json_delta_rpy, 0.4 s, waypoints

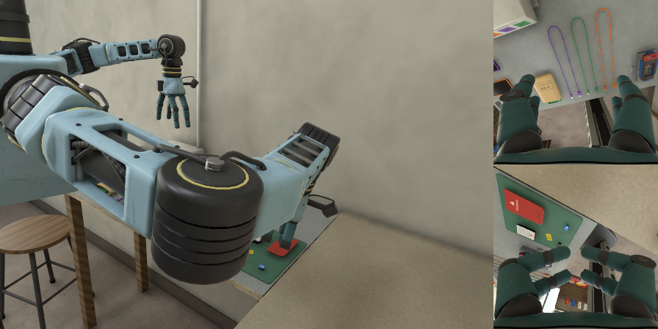R 411 -324 118, -7 30 -95, -74 -66 -16, 12, tips 19 -14 109, 19 14 109, -19 14 109, -19 -14 109. L 459 209 253, 0 0 -100, 0 -100 0, 112, tips 19 66 131, 19 -66 131, -19 -66 131, -19 66 131. Base. Camera 5 -716 474, 61 72 -34, 78 -63 6

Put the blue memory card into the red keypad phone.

{"right": {"position": {"x": 0.2, "y": 33.2, "z": -58.8}, "rotation": {"roll": -7.0, "pitch": 1.0, "yaw": 48.2}, "grip": 0.11, "thumb": {"thumb_x": 0.0, "thumb_y": 0.1, "thumb_z": 0.0}, "index": {"index_x": 0.0, "index_y": 0.5, "index_z": 0.3}, "middle": {"middle_x": 0.0, "middle_y": 0.5, "middle_z": 0.2}, "ring": {"ring_x": 0.0, "ring_y": -0.5, "ring_z": 0.3}}, "left": {"position": {"x": -0.2, "y": 0.4, "z": -0.2}, "rotation": {"roll": -0.1, "pitch": 0.0, "yaw": 0.0}}, "base": {"forward": -0.3, "left": 0.1, "turn_left": 0.0}}
